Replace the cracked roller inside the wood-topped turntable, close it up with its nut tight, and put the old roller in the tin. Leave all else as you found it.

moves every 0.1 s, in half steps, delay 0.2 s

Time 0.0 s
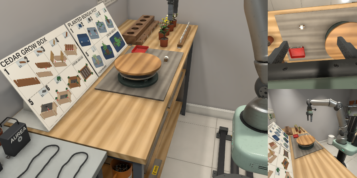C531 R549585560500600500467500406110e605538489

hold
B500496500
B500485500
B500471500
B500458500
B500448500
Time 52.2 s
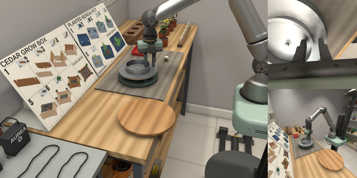C531 R520639533500600500598500518026e604547540

hold
R500500500500500500474
hold
hold
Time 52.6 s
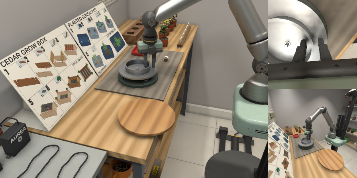C531 R520639533500600500598500518021e604547540

hold
hold
hold
R500490500
R500478500
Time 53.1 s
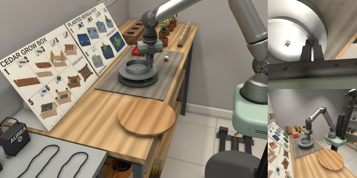C531 R520639533500600500598500518005e604547540

R497462499
R499454492
R503466466
R505478435
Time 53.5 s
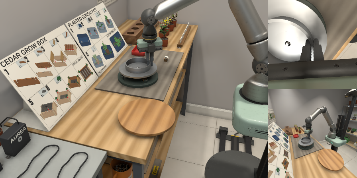C531 R520634532502600500598498518005e605546539

R507488410
R509492398
R509496394
R508496392498500505500
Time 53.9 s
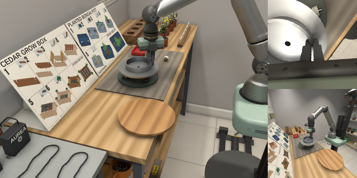C531 R522631517501600500598499518005e605543532

R509496394
R509496394499500503500e481504471
R507498395
R509498394
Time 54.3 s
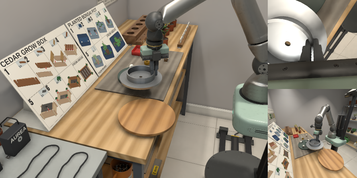C531 R523631494500600500598500518005e602543525

R510506396
R508522401
R507540414
R507552430
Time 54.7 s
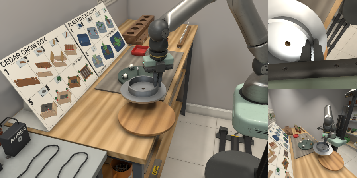C531 R525633470501600500598499518005e595546516

R504548453
R503538472
R502524488
R498514496
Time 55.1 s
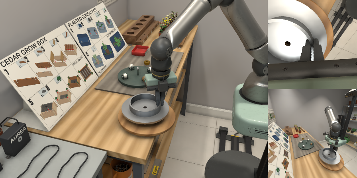C531 R526644457501600500598499518005e588550511

hold
hold
hold
R500496500
